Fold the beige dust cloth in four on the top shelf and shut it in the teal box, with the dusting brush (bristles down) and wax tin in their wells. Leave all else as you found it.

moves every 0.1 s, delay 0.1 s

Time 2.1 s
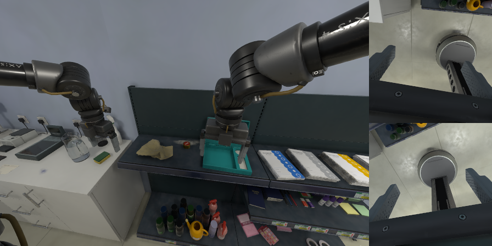C530 R530576325500600500596500473110e563481269 L415590351500600501596500473110e381503300 E516530

L488498498501498498500
L485498497501497498500e487503488
L482498496502497497500e484504484
L481499495502498497500e482506482
L479501493502497496500e479511481
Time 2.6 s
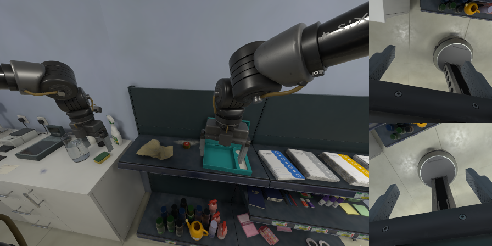C530 R530577325500600500596500473110e564481270 L407589349505600504597496477110e374505293 E516530

L479503493502497495500e478513480
L479505492503497494500e477517479
L481508491503498494500e476520478
L483511491502499493500
L487514491501500492500
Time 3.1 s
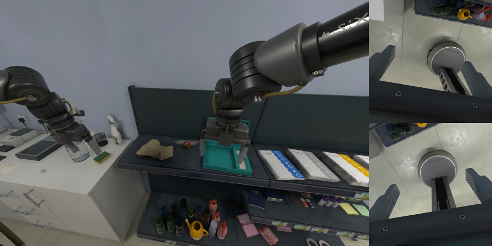C530 R530577325500600500596500473110e564481270 L397592345516598508597486480110e361515282 E516530

L491517491502501492500
L497520492502502491500
L503522494502503490500
L509524496501505490500
L516525498502507490500e490540500
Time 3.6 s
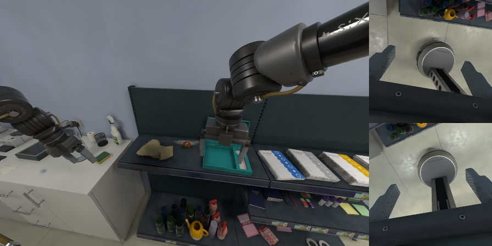C530 R530577325500600500596500473110e564481270 L396603342534594510592470475110e352534276 E516530

L523524500502509490500e492544505
L530522502503511490500e496547511
L536520504503513490500e501543518
L542517506504515491500
R501500500 L546514507504516492500e510535528
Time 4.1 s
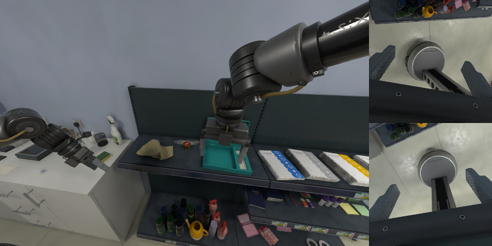C530 R530577325500600500596500473110e564481270 L412615343552586506578456455110e351557283 E516530

L551510508505518493500e515532533
L554506510506519494500e520525538
L557505510506520495500e524517540
L558503509506521495500e528512542
L561502509506522496500e534507546
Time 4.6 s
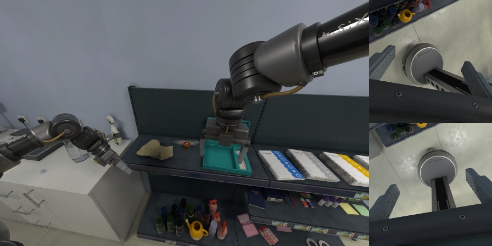C530 R530577325500600500596500473110e564481269 L440619348561579494552455427110e362569303 E516530

L562501508506523497500e539499547
L560501507506523498500e542492545
L555501506507522500500e544486543
L548500506508520502500e544480539
L542499507509519504500e544474533
